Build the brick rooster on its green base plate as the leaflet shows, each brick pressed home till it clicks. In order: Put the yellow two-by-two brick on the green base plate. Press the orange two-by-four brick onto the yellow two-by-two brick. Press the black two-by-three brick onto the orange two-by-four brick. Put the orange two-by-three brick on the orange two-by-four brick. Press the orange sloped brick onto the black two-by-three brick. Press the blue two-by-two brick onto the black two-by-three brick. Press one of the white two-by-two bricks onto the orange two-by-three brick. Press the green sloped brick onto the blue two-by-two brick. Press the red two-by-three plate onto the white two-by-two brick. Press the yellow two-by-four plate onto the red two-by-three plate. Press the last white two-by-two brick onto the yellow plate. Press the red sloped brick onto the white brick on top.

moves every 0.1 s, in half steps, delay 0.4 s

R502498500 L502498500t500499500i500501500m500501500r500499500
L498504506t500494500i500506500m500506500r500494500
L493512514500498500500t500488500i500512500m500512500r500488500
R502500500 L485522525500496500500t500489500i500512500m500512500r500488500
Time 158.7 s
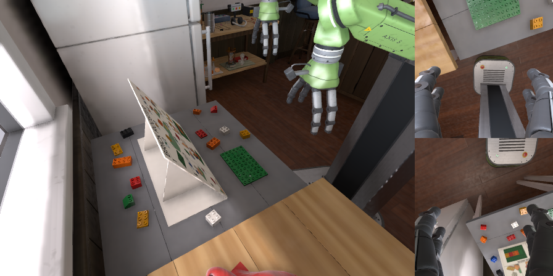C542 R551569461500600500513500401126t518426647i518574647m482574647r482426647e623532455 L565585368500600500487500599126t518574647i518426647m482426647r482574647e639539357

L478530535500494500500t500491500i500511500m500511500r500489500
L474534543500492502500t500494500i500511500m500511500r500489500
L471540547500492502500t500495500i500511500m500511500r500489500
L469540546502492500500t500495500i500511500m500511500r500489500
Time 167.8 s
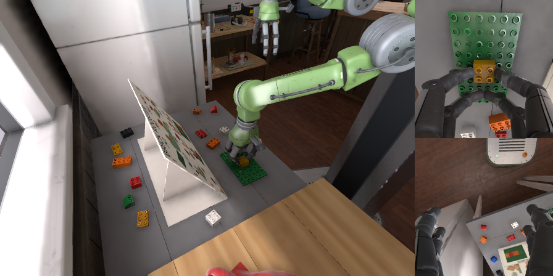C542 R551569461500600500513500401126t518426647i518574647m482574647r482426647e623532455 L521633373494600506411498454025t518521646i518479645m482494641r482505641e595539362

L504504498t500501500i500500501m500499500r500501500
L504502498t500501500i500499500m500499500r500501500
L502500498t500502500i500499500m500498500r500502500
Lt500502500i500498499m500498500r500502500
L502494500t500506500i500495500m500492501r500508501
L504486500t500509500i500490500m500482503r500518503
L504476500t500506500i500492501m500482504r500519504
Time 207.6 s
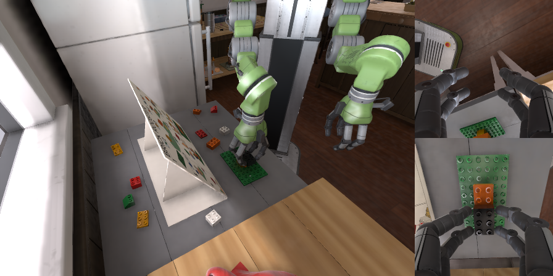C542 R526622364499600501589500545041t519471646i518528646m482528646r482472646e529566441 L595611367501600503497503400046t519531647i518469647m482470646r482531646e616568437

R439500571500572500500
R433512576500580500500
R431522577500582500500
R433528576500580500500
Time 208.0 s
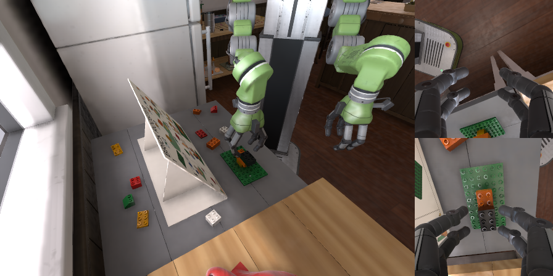C542 R519616372500600500599500517045t519469647i518530646m482531647r482469646e527567446 L595611367501600503497503400046t519531647i518469647m482470646r482531646e616568437

R442526567500570500500
R453520554502556499500
R467516541503542501500
R476510528501528502500
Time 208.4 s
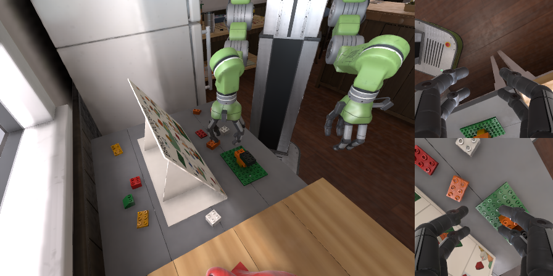C542 R504621388500600499591499459045t519469647i518530646m482531647r482469646e523575460 L595611367501600503497503400046t519531647i518469647m482470646r482531646e616568437

R487504515501514502500
hold
R501500502500500500500
hold
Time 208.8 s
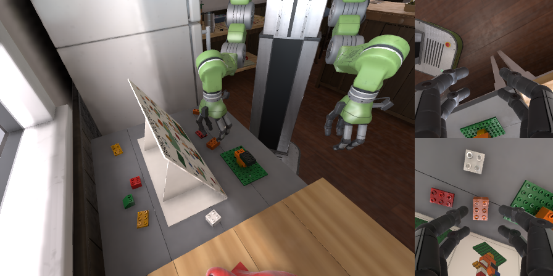C542 R498624396500600500577500436045t519469647i518530646m482531647r482469646e522579467 L595611367501600503497503400046t519531647i518469647m482470646r482531646e616568437

hold
hold
hold
R503500501
hold
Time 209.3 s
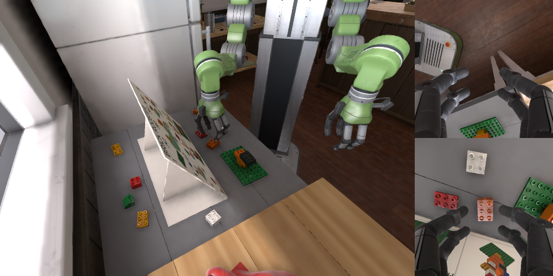C542 R497624396500600500576500435045t519469647i518530646m482531647r482469646e522579467 L595611367501600503497503400046t519531647i518469647m482470646r482531646e616568437

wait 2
R502514499
R504532498
R504540498
R502538499t500503500i500498501m500497500r500502501
R500532500t500509500i500493501m500491500r500508501
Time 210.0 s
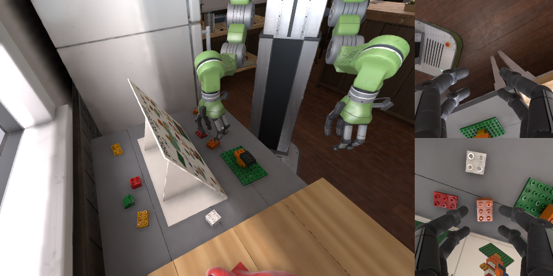C542 R498624396500600500576500435045t519469647i518530646m482531647r482469646e522579467 L595611367501600503497503400046t519531647i518469647m482470646r482531646e616568437

R500522500t500512500i500489501m500487500r500512501
R499510503t500505500i500495500m500496500r500506500
Rt500509497i500487496m500487496r500513496
Rt500518492i500472488m500473488r500527488
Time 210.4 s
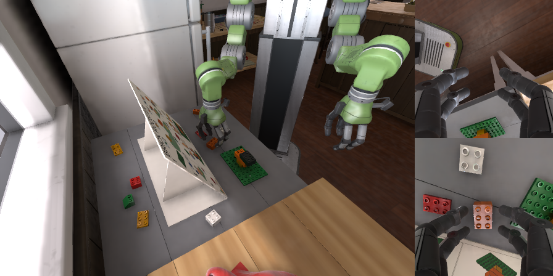C542 R498633395500600500576500435043t519471647i518530647m482529647r482470647e522581468 L595611367501600503497503400046t519531647i518469647m482470646r482531646e616568437

R501500502t500528486i500460478m500461478r500539479
Rt500528486i500460478m500460478r500539479
R501496502i500460478m500460478r500539479
R501478502r500539478
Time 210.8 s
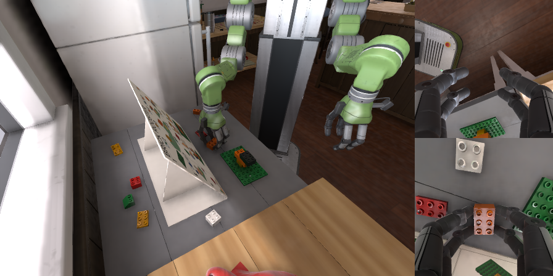C542 R498635395500600500576500435026t519480646i518522646m482520646r482479646e522582468 L595611367501600503497503400046t519531647i518469647m482470646r482531646e616568437

R504458498500496500500i500460478
R519450484500474500500
R537454471500446500500
R549460460500428500500
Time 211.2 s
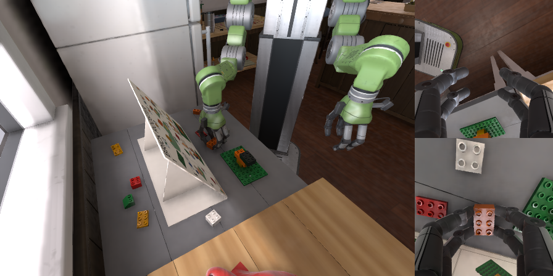C542 R498634396500600500576500435025t519481646i518521646m482520646r482479646e522582468 L595611367501600503497503400046t519531647i518469647m482470646r482531646e616568437

R555466453500420500500
R556466452500416500500
R556468454500418500500
R549474460500428500500
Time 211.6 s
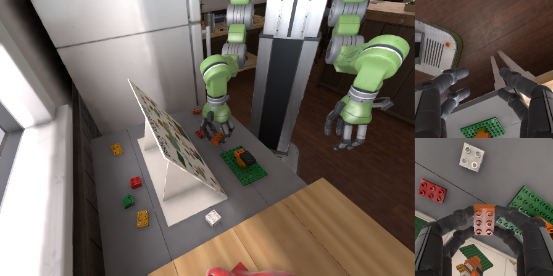C542 R505624390500600500593500464025t519481646i518521646m482520646r482479646e523577463 L595611367501600503497503400046t519531647i518469647m482470646r482531646e616568437

R539482467500440500500
R527492478499456498500
R518498487499470498500
R511500495
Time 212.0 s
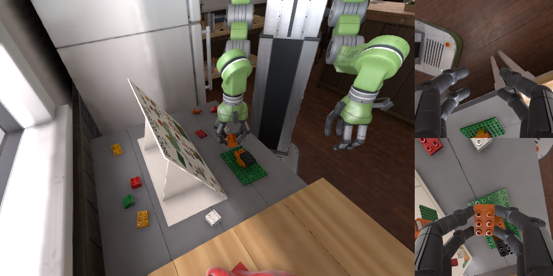C542 R517618379500600501597500523025t519481646i518521646m482520646r482479646e526572454 L595611367501600503497503400046t519531647i518469647m482470646r482531646e616568437

R504500500498496501500
hold
hold
hold
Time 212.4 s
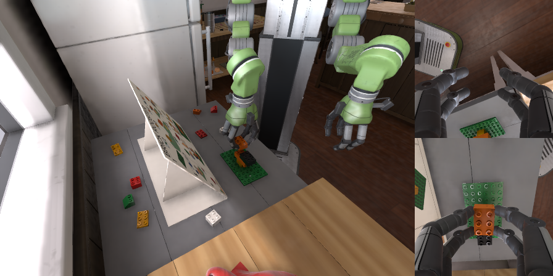C542 R521617375500600501589500545025t519481646i518521646m482520646r482479646e527569451 L595611367501600503497503400046t519531647i518469647m482470646r482531646e616568437

R498508501502496499500
R496516500503492501500
R498518501
R501514502
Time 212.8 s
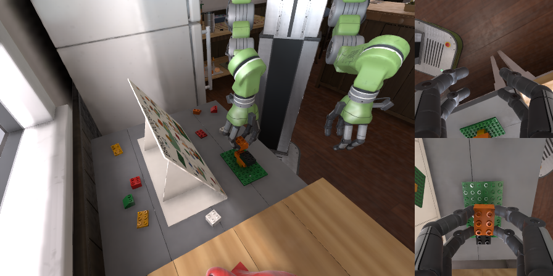C542 R521617375499600500589500546025t519481646i518521646m482520646r482479646e527570451 L595611367501600503497503400046t519531647i518469647m482470646r482531646e616568437

R501512502
R500510500
R500508500
R500506500
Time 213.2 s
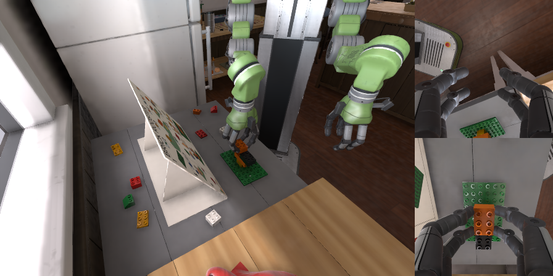C542 R521621375499600501587500549025t519481646i518521646m482520646r482479646e527570450 L595611367501600503497503400046t519531647i518469647m482470646r482531646e616568437

R501504502
R501504502
R501508502
R501510502
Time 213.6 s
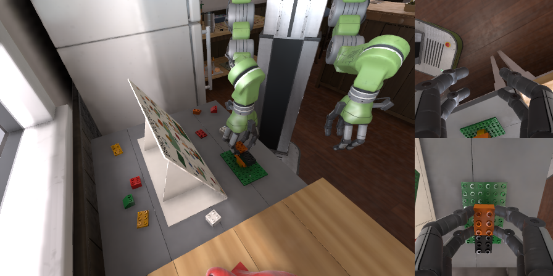C542 R521623375499600501587500549025t519481646i518521646m482520646r482479646e527571450 L595611367501600503497503400046t519531647i518469647m482470646r482531646e616568437

R502512504
R502514504
R502512504
hold
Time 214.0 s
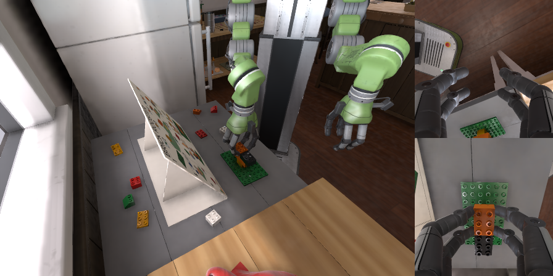C542 R521624375499600501587500549025t519481645i518522646m482520646r482479646e527571450 L595611367501600503497503400046t519531647i518469647m482470646r482531646e616568437

hold
R502506504t500515494i500478491m500478491r500521492
R501502502t500501500i500499500m500499500r500501500
Rt500499500i500501500m500501500r500499500
R501500502t500499500i500501500m500501500r500499500
Rt500498500i500501500m500501500r500499500
R499498503t500498500i500502500m500502500r500498500
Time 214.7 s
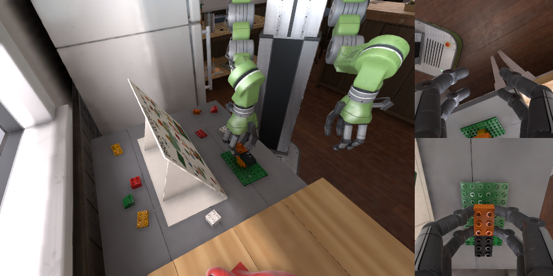C542 R521624375499600501587500549026t519480646i518522646m482520646r482479646e527571450 L595611367501600503497503400046t519531647i518469647m482470646r482531646e616568437

R499488503t500492500i500507500m500508500r500493500
R499476503t500492500r500492500
R496464506r500495500
R490458516500504500500
R470470544500516500500
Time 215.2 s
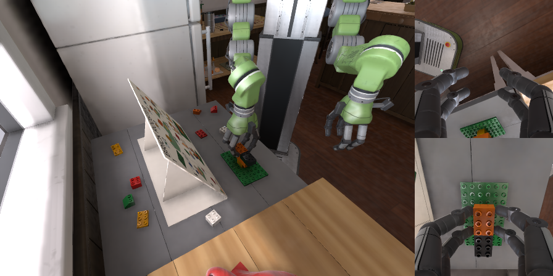C542 R521624375499600501587500549035t519475646i518526646m482525646r482474646e527571450 L595611367501600503497503400046t519531647i518469647m482470646r482531646e616568437

R450488574500528500500
R435502593500534500500
R428510598502536499500
R426514599502536499500
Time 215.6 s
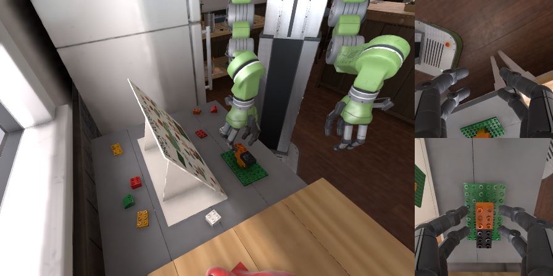C542 R519617377499600501589501546046t519469646i518531646m482530646r482469646e526570453 L595611367501600503497503400046t519531647i518469647m482470646r482531646e616568437

R426512599500536500500
R426512599501536502500
R426512599503536501500
R424512598502536499500
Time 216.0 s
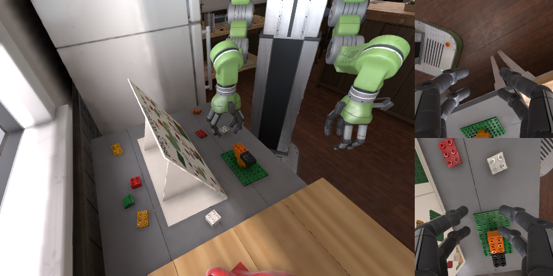C542 R503618399500600500598500520046t519469646i518531646m482530646r482469646e524575470 L595611367501600503497503400046t519531647i518469647m482470646r482531646e616568437

R424512598500534500500
R425514600501532502500
R434514600503530501500
R465514591503524501500
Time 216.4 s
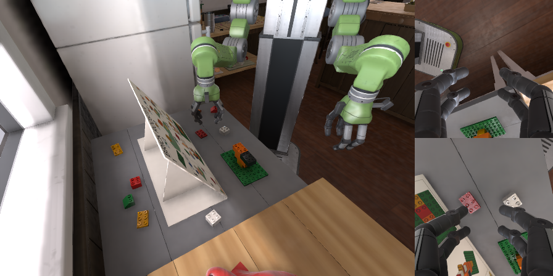C542 R487620420501600500600499493046t519469646i518531646m482530646r482469646e525578484 L595611367501600503497503400046t519531647i518469647m482470646r482531646e616568437

R497512580501516502500
R512508561501510502500
R516506541503506501500
R511504521
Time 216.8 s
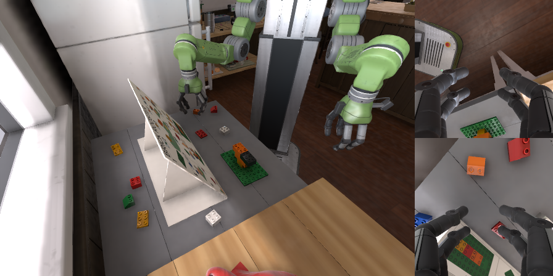C542 R475622438501600499597499474046t519469646i518531646m482530646r482469646e528579491 L595611367501600503497503400046t519531647i518469647m482470646r482531646e616568437

hold
hold
hold
R502516499
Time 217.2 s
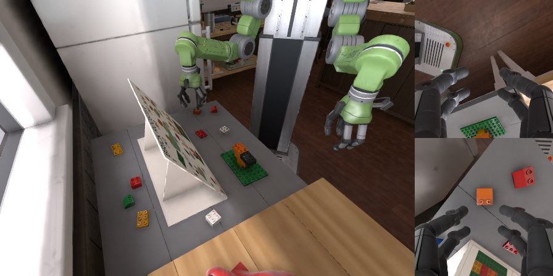C542 R477624449500600500595500467046t519469646i518531646m482530646r482469646e535579497 L595611367501600503497503400046t519531647i518469647m482470646r482531646e616568436

R504532498
R504540498
R502540499t500502500i500498500m500498500r500502500
R500534500t500507500i500492500m500492500r500508500
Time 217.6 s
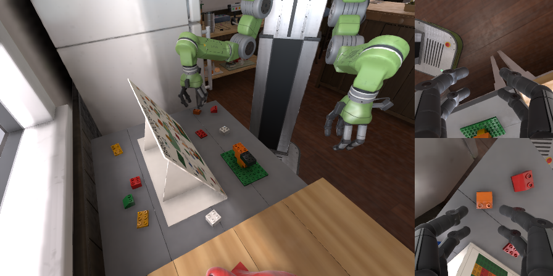C542 R477624449500600500595500467046t519469646i518531646m482530646r482469646e535580497 L595611367501600503497503400046t519531647i518469647m482470646r482531646e616568437

R501522502t500511500i500489500m500489500r500511500
R501510502498500501500t500511500i500489500m500489500r500511500
Rt500506499i500490498m500490498r500510498
R501500502t500515494i500476490m500478491r500522491
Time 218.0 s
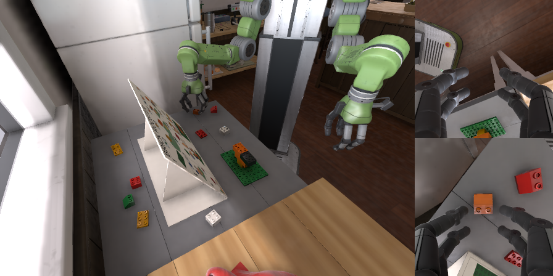C542 R477633449501600501595500467044t519470646i518530646m482530646r482470646e535582497 L595611367501600503497503400046t519531647i518469647m482470646r482531646e616568437

Rt500525487i500462479m500467481r500533481
Rt500527487i500462479m500471483r500529483
Rt500528487i500461479m500478488r500522488
Ri500461480m500480489r500520489
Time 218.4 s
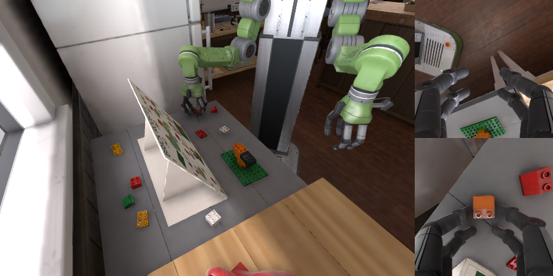C542 R477635449500600500595500467027t519479646i518521646m482513644r482487644e536583498 L595611367501600503497503400046t519531647i518469647m482470646r482531646e616568437

R501494502t500526488i500462481m500480490r500520490
R500476500t500525489i500463482m500481490r500519490
R498456492t500524490i500465483m500483491r500517491
R500456460500494500500t499523490i500466484m500484491r500516491
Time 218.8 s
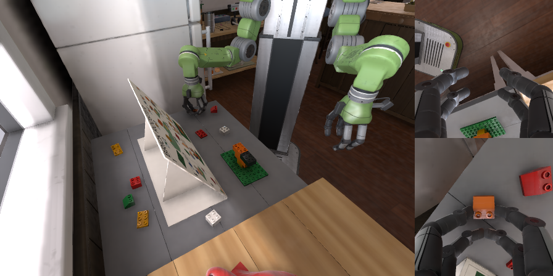C542 R477635449500600500595500467025t519480645i518521646m482505640r482495640e536583498 L595611367501600503497503400046t519531647i518469647m482470646r482531646e616568437

R505468424500486500500t499522491i500468485m500486492r500515492
R529474405500480500500t500521492i500469487m500487493r500513493e463486461 Le500502500
R556474401500476500500t500520492i500470487m500488494
R569476401500474500500i500471488r500512494
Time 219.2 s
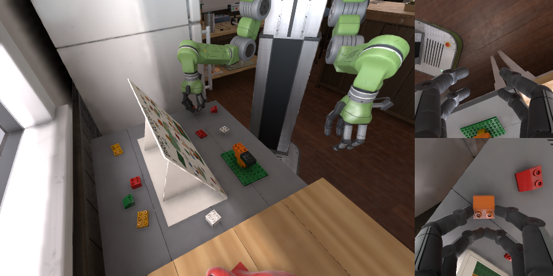C542 R477628443500600500596500470025t518480646i518521646m482505641r482495641e533581496 L595611367501600503497503400046t519531647i518469647m482470646r482531646e616568437

R574476401499472498500t500519492i500472488m500489494r500511494
R574474401497472499500t500518493i500472489m500490495r500510495
R571474400497472499500i500473489
R568474399499470498500m500491495r500509495
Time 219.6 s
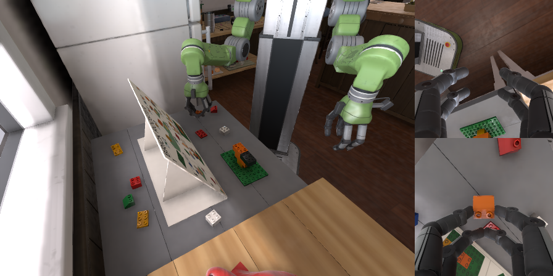C542 R489623421499600501599501488025t518480646i518521646m482505641r482495641e526579487 L595611367501600503497503400046t519531647i518469647m482470646r482531646e616568436

R568474399499470498500i500474490m500491496r500509496
R570474398497472499500t500517494
R568474399497472499500
R568472399497470499500
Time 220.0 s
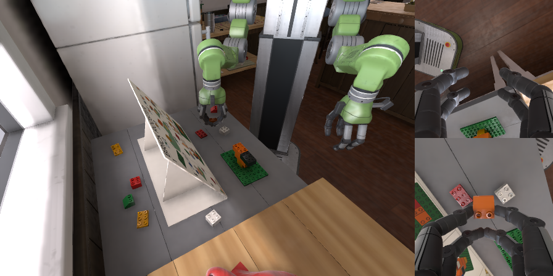C542 R504617399499600501600501510026t518480646i518521646m482505641r482494641e524576472 L595611367501600503497503400046t519531647i518469647m482470646r482531646e616568437

R565474403496470497500
R556486414499474498500t500517494i500476491m500493497r500507497
R545496429497480499500t500516494i499477491m500494497
R532504448497486499500i499478491r500506497
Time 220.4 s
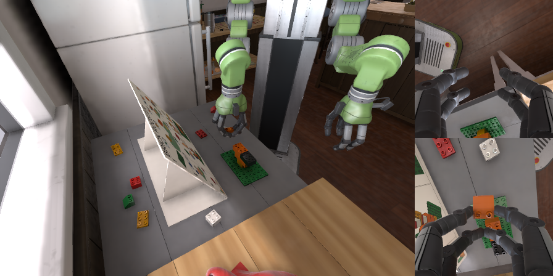C542 R517613379499600501596500528026t518479646i518521646m482506642r482494642e526569453 L595611367501600503497503400046t519531647i518469647m482470646r482531646e616568437

R522508467497490499500t500515494i499479492m500495497r500505497
R511506486497494499500t500515495m500495498r500505498
Rt500514495
R499500503t500515495i499478492
